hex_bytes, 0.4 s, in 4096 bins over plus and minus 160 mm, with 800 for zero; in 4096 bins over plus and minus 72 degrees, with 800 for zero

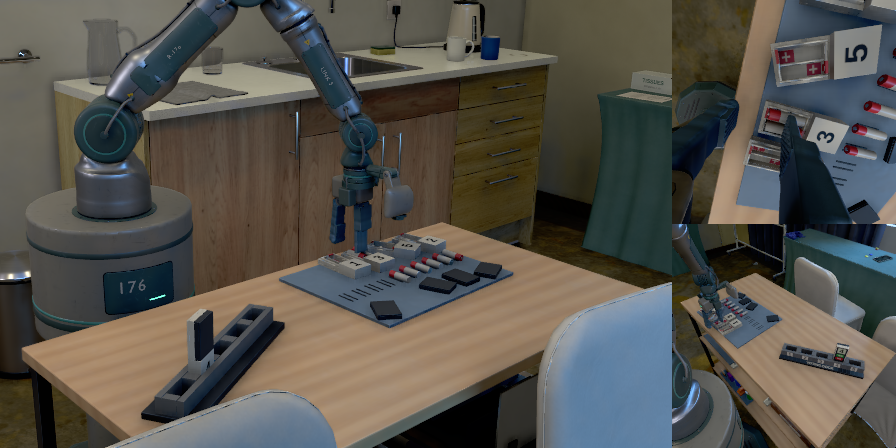R 66 657 1806, 4 100 -2, 71 -5 -71, 55. Base. Camera 697, 1 32 95, 100 -2 0

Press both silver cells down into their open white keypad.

81B8206DE8047F8804631800800800
